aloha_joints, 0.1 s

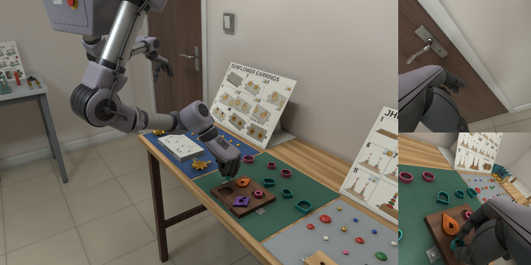R joints -39 -5 106 -45 -63 92, 177 -345 61, 0 0 -100, 25 -97 0, 4, tips 14 33 125, 22 59 126, 5 44 70, -11 40 62, -27 38 57. L joints 21 19 73 22 -58 -7, 592 425 158, 0 0 -100, -100 0 0, 96, tips 15 12 123, 26 -105 124, 5 -106 125, -16 -106 122, -40 -102 103. Torso joints 631. Base. Camera -482 -837 614, 66 61 -44, 67 -74 -3
[0.371, 0.339, 1.271, 0.386, -1.015, -0.116, 1.00, 0.015, 0.012, 0.123, 0.026, -0.105, 0.124, 0.005, -0.106, 0.125, -0.016, -0.106, 0.122, -0.040, -0.102, 0.103, -0.680, -0.080, 1.857, -0.777, -1.092, 1.608, 0.04, 0.014, 0.033, 0.125, 0.022, 0.059, 0.126, 0.005, 0.044, 0.070, -0.011, 0.040, 0.062, -0.027, 0.038, 0.057, 0.631, 0.000, 0.000, 0.000]

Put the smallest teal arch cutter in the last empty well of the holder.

[0.371, 0.339, 1.271, 0.386, -1.016, -0.116, 1.00, 0.015, 0.012, 0.123, 0.026, -0.105, 0.124, 0.005, -0.106, 0.125, -0.016, -0.106, 0.122, -0.040, -0.102, 0.103, -0.632, -0.090, 1.836, -0.758, -1.278, 1.804, 0.00, 0.015, 0.038, 0.124, 0.022, 0.054, 0.125, 0.005, 0.044, 0.070, -0.011, 0.040, 0.062, -0.027, 0.038, 0.057, 0.631, 0.000, 0.000, 0.000]
